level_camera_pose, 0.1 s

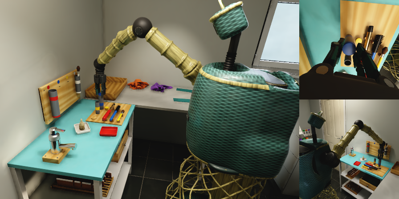R -352 576 1387, 0 100 -1, 94 0 -34, 36. Base. Camera 731, 3 40 91, 100 -7 0
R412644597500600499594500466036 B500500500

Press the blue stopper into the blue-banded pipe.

R412644597499600500594501466060
